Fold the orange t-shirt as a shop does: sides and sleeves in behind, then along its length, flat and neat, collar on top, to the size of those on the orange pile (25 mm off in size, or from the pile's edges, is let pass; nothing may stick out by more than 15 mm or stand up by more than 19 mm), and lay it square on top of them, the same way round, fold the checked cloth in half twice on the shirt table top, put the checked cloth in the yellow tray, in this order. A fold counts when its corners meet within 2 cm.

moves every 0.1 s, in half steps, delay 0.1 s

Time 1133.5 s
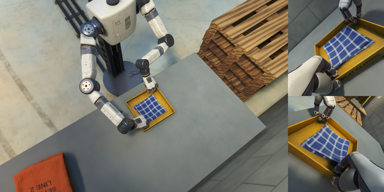C566 R500796327500600500583501555000t516539624i521552624m505552626r488552622l472551609e425740367 L515796391500600500446500584000t515459625i520447625m504446625r487446621l471447610e549766478

hold
R500498500502502499500 L502498499
L502496499
R500492500 L502492499498498501500
R500488500 L499488498
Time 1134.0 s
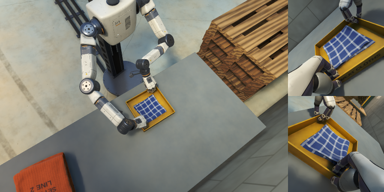C566 R499796327500600500584500555000t516539624i522552624m505552626r488552622l472551610e425740367 L515796390500600500446500584000t515460625i520447625m504446625r487446621l471447610e549766478

R500482500499502498500 L497482499
R500482500 L498480501
R500480500 L500480500
R503480501l502496499 L503482501
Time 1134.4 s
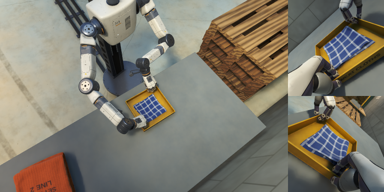C566 R499793327500600500584500555000t516539624i522552624m505552626r488552622l472552610e424739367 L515793390500600500446500584000t515460625i520447625m504446625r487446621l471447610e549765478

R504482502500504500500 L505480501i500517492r501503499l502505498
R506482506 L509482504
R507484508500506500500 L512486505500500500500
R510488508501506497500 L516490507
